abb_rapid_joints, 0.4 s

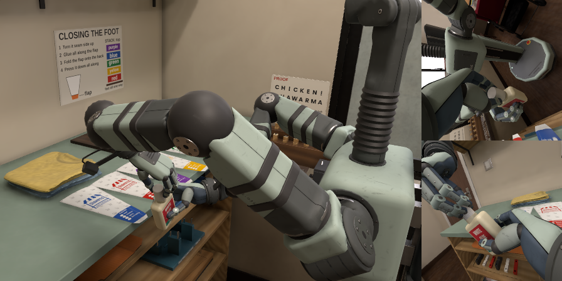R joints 106 23 51 125 -30 48 -19, 454 112 864, 10 95 -30, 98 -5 18, 22, tips 13 20 104, 17 55 105, 3 54 105, -11 54 102. L joints 142 24 22 84 -33 -92 -134, 445 141 928, 11 -40 -91, 99 15 5, 16, tips 9 -24 104, 14 -53 106, 3 -51 105, -11 -45 102. Torso joints 533. Base. Camera 41 782 1331, 39 -85 -35, -90 -43 4
T_ROB_R: MoveAbsJ [106.0,22.9,50.8,124.6,-30.1,48.0,-18.8], vmax, fine, tool0;
T_ROB_R: g_MoveTo 22.1;
T_ROB_R: Set_thumb [12.6,19.7,104.3];
T_ROB_R: Set_index [17.2,54.5,105.3];
T_ROB_R: Set_middle [2.9,54.2,105.1];
T_ROB_R: Set_ring [-10.9,53.5,101.9];
T_ROB_L: MoveAbsJ [141.8,23.8,22.1,84.3,-33.1,-91.8,-134.3], vmax, fine, tool0;
T_ROB_L: g_MoveTo 15.5;
T_ROB_L: Set_thumb [9.0,-23.8,103.9];
T_ROB_L: Set_index [14.1,-52.9,105.6];
T_ROB_L: Set_middle [2.7,-50.9,105.2];
T_ROB_L: Set_ring [-10.8,-45.1,102.4];
Set_torso [533.4];
Set_base [0.0,0.0,0.0];

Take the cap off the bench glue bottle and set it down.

T_ROB_R: MoveAbsJ [106.0,22.8,50.8,124.7,-30.1,48.2,-18.9], vmax, fine, tool0;
T_ROB_R: g_MoveTo 7.1;
T_ROB_R: Set_thumb [12.5,49.4,92.5];
T_ROB_R: Set_index [16.4,37.2,99.1];
T_ROB_R: Set_middle [3.3,45.7,101.6];
T_ROB_R: Set_ring [-10.4,48.4,100.1];
T_ROB_L: MoveAbsJ [141.7,24.7,22.6,84.6,-32.3,-91.2,-133.3], vmax, fine, tool0;
T_ROB_L: g_MoveTo 0.1;
T_ROB_L: Set_thumb [17.1,-41.6,98.6];
T_ROB_L: Set_index [16.7,-38.2,100.6];
T_ROB_L: Set_middle [3.9,-45.7,103.5];
T_ROB_L: Set_ring [-10.8,-45.6,102.4];
Set_base [0.1,0.0,0.0];
